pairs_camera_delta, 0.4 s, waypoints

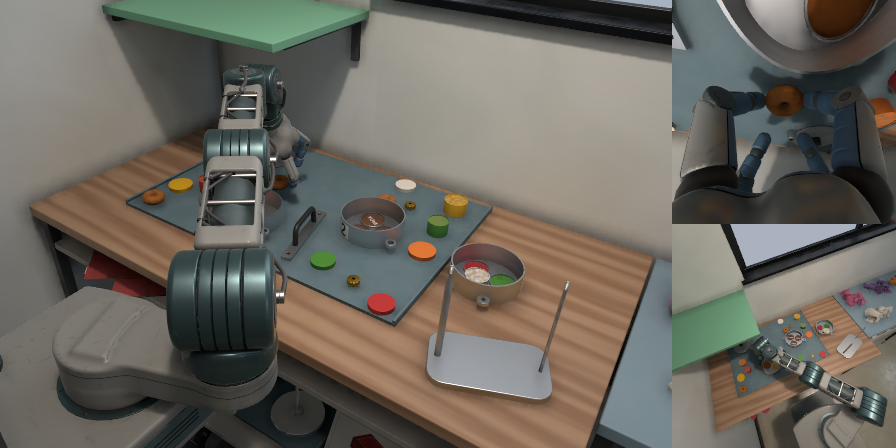R -123 -123 1282, 8 54 84, -54 -68 49, 65, tips 0 -44 157, 45 0 158, 0 40 157, -40 0 157. Base. Camera 667, 2 -84 -55

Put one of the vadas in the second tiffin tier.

position x=+140 y=+12 z=-75 rotation rx=-0.5 ry=-3.8 rz=-2.7 grip=-3 thumb thumb_x=+0 thumb_y=+3 thumb_z=-1 index index_x=-5 index_y=+0 index_z=-1 middle middle_x=+0 middle_y=+0 middle_z=+0 ring ring_x=+0 ring_y=+0 ring_z=+0 | base forward=+0 left=+0 turn_left=+0.0
